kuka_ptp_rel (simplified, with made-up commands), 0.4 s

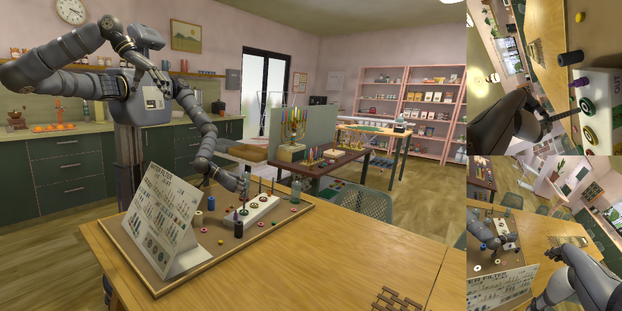R joints 103 76 -68 117 100 -83 14, 446 -297 1324, 0 0 -100, 87 50 0, 96, tips 15 -12 123, 21 106 124, 4 106 125, -13 107 122, -28 104 102. L joints 48 -2 -82 58 -20 -77 30, 637 29 916, 43 75 -50, -87 50 0, 0, tips 16 -35 124, 16 -55 126, 6 -45 63, -10 -43 56, -22 -42 51. Torso joints 838. Base. Camera 1123 -863 1361, -50 82 -27, 85 53 3

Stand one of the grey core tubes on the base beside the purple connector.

R: PTP_REL {A1 -0.02, A2 0.03, A3 -0.01, A4 -0.03, A5 0.01, A6 0.03, A7 -0.05}
L: PTP_REL {A1 -0.91, A2 0.15, A3 -0.66, A4 -1.03, A5 -1.87, A6 1.58, A7 2.59}
L: GRIP(0.0)
